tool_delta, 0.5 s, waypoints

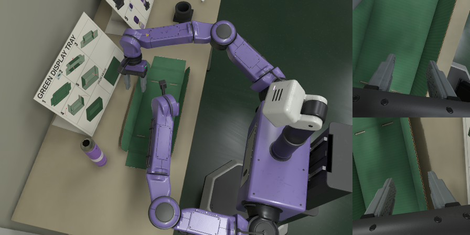R -198 1115 652, -4 91 -42, -97 7 24, 58. L -67 1115 546, -1 91 41, 100 4 -7, 55. Base. Camera 1225, -2 91 42, 100 3 0

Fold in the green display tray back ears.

R409516457488466528506 L419386468502467472506 B500500500
